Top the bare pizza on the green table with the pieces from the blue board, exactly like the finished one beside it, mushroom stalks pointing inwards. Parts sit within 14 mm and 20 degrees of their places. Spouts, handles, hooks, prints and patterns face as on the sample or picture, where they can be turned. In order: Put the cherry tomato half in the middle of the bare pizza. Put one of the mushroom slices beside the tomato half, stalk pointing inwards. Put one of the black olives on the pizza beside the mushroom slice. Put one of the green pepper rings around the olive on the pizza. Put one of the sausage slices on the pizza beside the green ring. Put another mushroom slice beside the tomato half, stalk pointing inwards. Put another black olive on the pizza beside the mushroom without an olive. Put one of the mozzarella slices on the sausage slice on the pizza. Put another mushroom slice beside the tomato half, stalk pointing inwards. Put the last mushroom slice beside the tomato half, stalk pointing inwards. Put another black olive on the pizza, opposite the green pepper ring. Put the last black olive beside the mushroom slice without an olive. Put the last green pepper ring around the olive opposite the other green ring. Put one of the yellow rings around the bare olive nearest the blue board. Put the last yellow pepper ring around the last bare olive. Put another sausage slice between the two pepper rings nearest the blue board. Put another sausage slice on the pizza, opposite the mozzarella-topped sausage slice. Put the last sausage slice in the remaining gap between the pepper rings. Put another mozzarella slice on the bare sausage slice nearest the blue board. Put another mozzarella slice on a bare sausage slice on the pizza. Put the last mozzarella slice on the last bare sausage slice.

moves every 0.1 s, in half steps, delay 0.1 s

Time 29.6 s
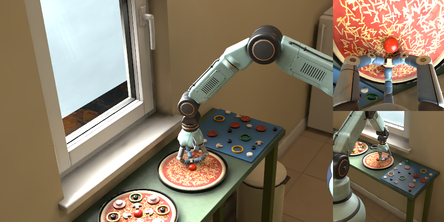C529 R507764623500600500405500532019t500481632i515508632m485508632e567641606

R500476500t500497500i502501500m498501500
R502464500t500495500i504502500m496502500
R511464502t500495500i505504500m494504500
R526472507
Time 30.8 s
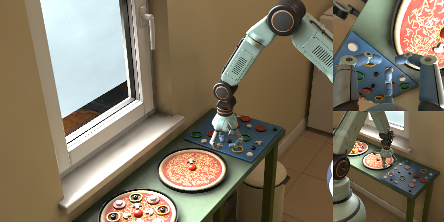C529 R542756634499600500406499535033t500475632i521512632m479512632e585620613

R604510531
R584518527500502500500
R556520518
R535518512500502498500
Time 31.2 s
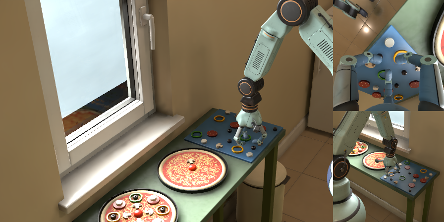C529 R564758641499600500407499537033t500475632i521512632m479512632e593616619

R515512505
hold
hold
hold
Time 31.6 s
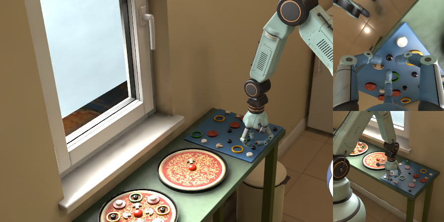C529 R569760643500600500407500538033t500475632i521512632m479512632e594617621

R500516498502504500500t500506500i496498500m504498500
R500530498502508500500
R500528498i496498500m504498500
R500516498t500503500i496498500m504498500
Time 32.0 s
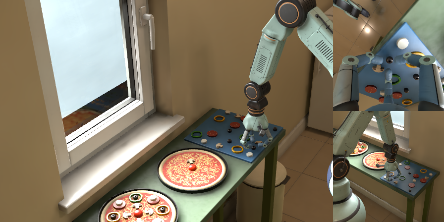C529 R569763643500600501408500540026t500479632i519511632m481511633e592619622

R500506500t500503500i496498500m504498500
R500502500t500503500i496498500m504498500
Rt500503500i496498500m504498500
Rt500504500i496498500m504497500
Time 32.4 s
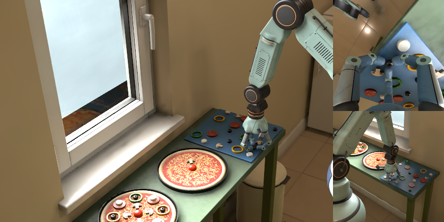C529 R569766643500600501409500541017t500483632i514508633m485509633e591621623

Rt500504500i500500499m500500499
Rt500502500i501500500m499501500
Rt500500499i496498498m504498498
Rt500501498i494496497m507496497
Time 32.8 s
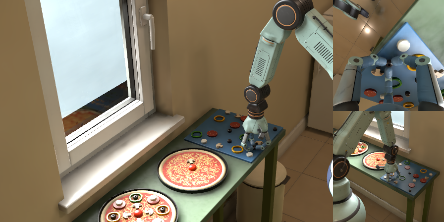C529 R569766642500600501409500541014t500487633i514508633m486508633e591621623

R500498500i494497497
R500488500t500503498
R498476500m505498497
R483466497
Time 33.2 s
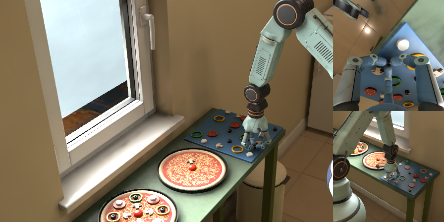C529 R569764642500600501409500541012t500486632i513506632m487506633e591620623

R460462493500498500500
R429468489500496500500t500502499
R402474486500494500500
R393488482498494500500
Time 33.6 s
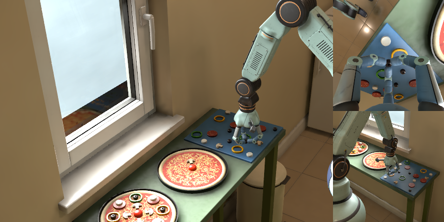C529 R557757641500600501408500539012t500486632i513506632m487507633e591617618

R391496482498494500500
R391500482500494500500
R389500484500494502500
R391500484500494502500
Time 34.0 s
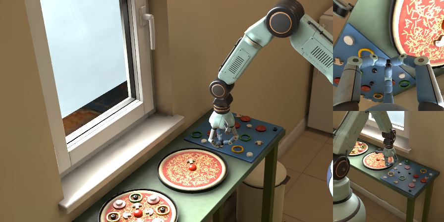C529 R534755637501600500406501535012t500486632i513506632m487507633e583623614

R393500483500494502500
R401502484500494502500
R412506486
R437514489500498502500
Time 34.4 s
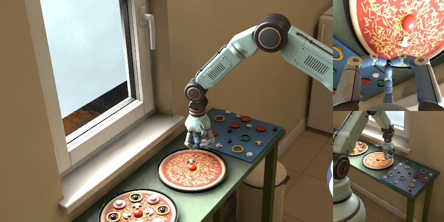C529 R512756633500600500405500531012t500486632i513506632m487507633e573634611

R464522494500498500500
R484530499
R496534499
R500528500
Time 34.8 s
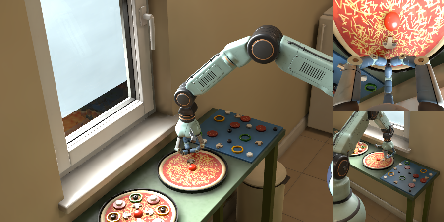C529 R504761632501600500404501530012t500486632i513506632m487507633e568643610

R500518500500500502500
R500508500
hold
hold
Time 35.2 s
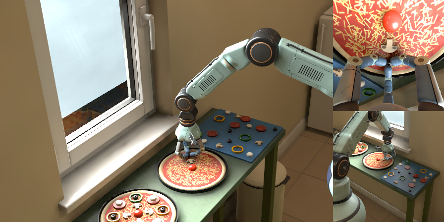C529 R504764632500600501404500530012t500486632i513506632m487507633e567645610

hold
R500498500t500501500i497500499m503499499
R500492500t500500501i499500500m501500500
R500478500t500498500i502501500m498501500
R500470500t500496500i504502500m496502500
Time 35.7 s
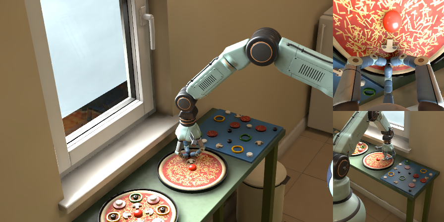C529 R504764632500600501404500530013t500486633i513507633m487507633e567644610

R500478500t500496499m497502499
hold
Rt500499500i501501500
hold
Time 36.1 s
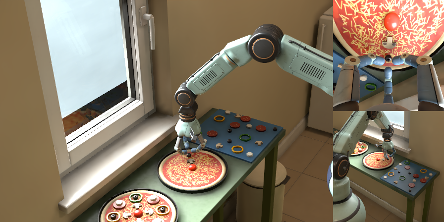C529 R504759632500600500404500530021t500481632i516509633m484509632e568642610

R501498504t500494500i505503499m495503500
R506490523500502500500t500485502i515509504m485509505
R511480547500506502500t500483507i516510507m484510507
R518480574503510504500t500487507
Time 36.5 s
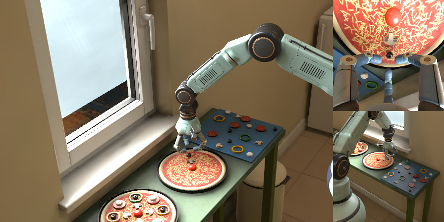C529 R505758635500600501405500531040t500472634i524514635m476513635e569641611

R524488593503512504500
R527494603503512504500
R525500603503514506500t500497501
R523510591503512506500t500499500
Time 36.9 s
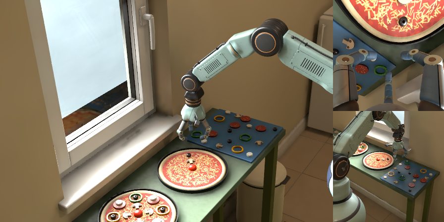C529 R510756656497600502408496539059t500463640i533519639m467519639e573641619

R518518576503510504500
R514520550502506502500t500501499
R508518531502504502500
R503510514
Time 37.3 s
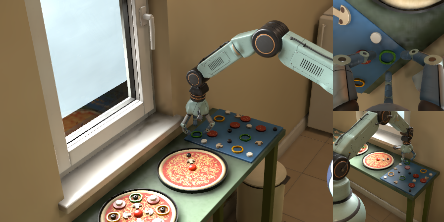C529 R514759670495600504411493545060t500462640i533519639m467519639e576645628

hold
R500500500
R500500500
R500504500t500502498i495497494m504497494
R500518498500504500500t500505495
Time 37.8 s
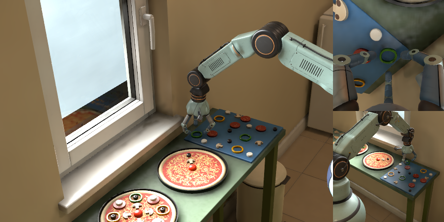C529 R514760671494600504411493545059t500462639i533519639m467519639e576646629

R501532496500506500500i496498494m504498494
R499528496500504500500t500503496i496498497m504498497
R500518498i496498499m504498499
Rt500501498i496498500m504498500
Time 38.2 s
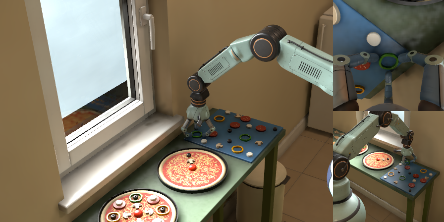C529 R514765671494600505413493548047t500467634i527516633m473516632e575650629

Rt500502499i496497500m504498500
Rt500503500i500499500m500501500
Rt500504500i501500500m499501500
hold
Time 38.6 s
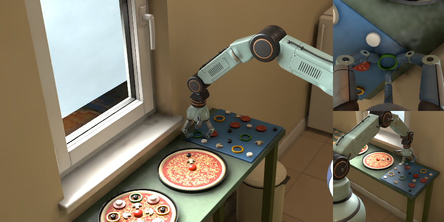C529 R514766671494600505413493548042t500469633i524513633m475514633e574650629

Rt500498500i498499499m501499499
Rt500499500i494497498m505497498
Rt500501499i494497497
R500498500m505497498
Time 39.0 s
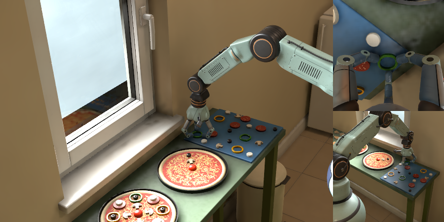C529 R514766671494600505413493548040t500469633i523513632m476514632e574650629

R500488500i496498499
R500476498
R497466482500496500500
R491462463500490500500
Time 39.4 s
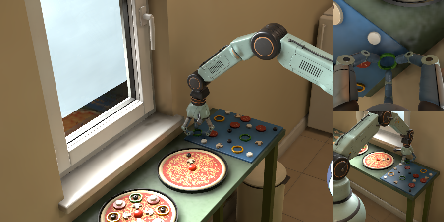C529 R514762670494600505412493548039t500470632i522513632m477513632e575648629

R482466434500482500500
R475474411498476498500
R473486399498472498500
R473496401500472500500
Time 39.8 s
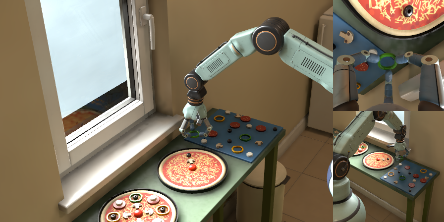C529 R510756654494600503406493534039t500470632i522512632m477513632e574640621

R476502407500474500500
R479504419500478500500
R485512444500484500500
R492522467498492500500
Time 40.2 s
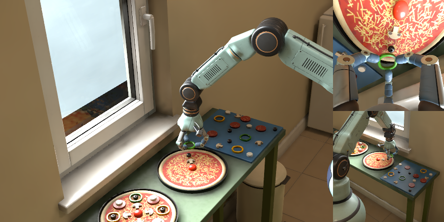C529 R505756635493600503402493517039t500470632i522512632m477513632e571637611

R495530485498496500500
R497534496
R500528500
R502520502
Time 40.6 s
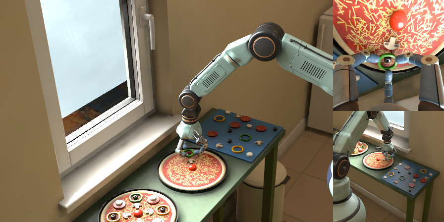C529 R504763632493600502401493514038t500470632i522512632m477513632e569641610

hold
hold
hold
R500498500t500501500i498499499m501499500
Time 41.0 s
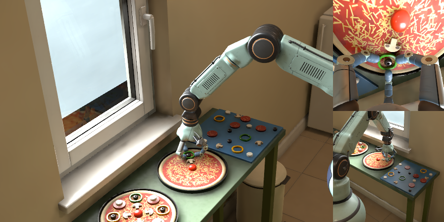C529 R504764633493600502401493514038t500470633i522513632m477513632e568642610

R500490500t500499500i500499500m501500500
R500474500t500498503i502501500m498501500
R500462502t500495506i504502500m496502500
R507464507500494500500t500494508i510506506m492505506
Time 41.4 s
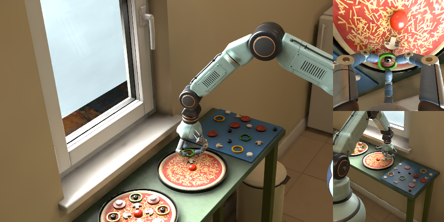C529 R504760633493600502401493514041t500468634i523513632m477514632e569640610

R518472519500488500500t500497503i508505506m493504506
R538482540502476498500t500497501m495503505
R555490557502464498500t500500499
R573500574502454498500t500498501
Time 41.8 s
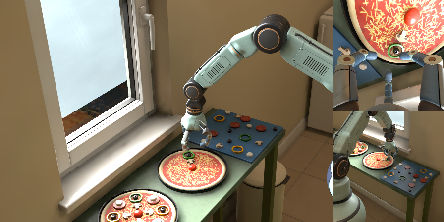C529 R510755639493600502400493500056t500463639i531518638m469518638e573635612

R583504584502450498500t500500499
R585504586504448497500t500500499m499500500
R585500586504446497500
R586500588503444495500
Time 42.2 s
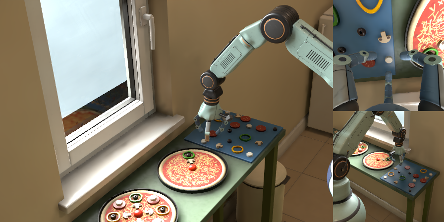C529 R527756657494600501407494464057t500463639i531518638m469518638e581631621

R586500590503444495500
R586500588501446496500
R586500588501444496500
R586502588503444495500
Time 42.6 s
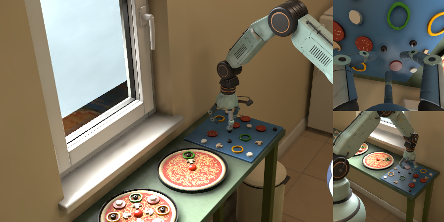C529 R546755676496600499429496429057t500463638i531518638m468518638e589629632

R583502584503446495500
R575510575503452493500
R562518562501460496500
R541520543502472498500
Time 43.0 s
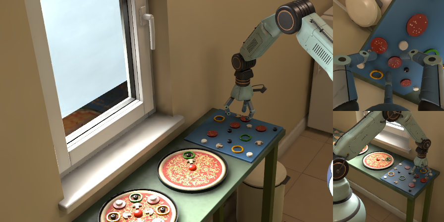C529 R563757693499600499461499408057t500463638i531518638m468518638e597632641

R523518526502484498500
R510510512
hold
R500500498
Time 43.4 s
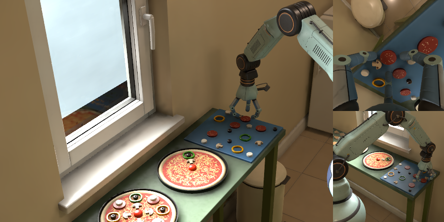C529 R568760698500600500471500404057t500463638i531518638m468518638e600635646

R500500498
hold
hold
R500520500t500504496i496498494m504498494
R500536500t500505494
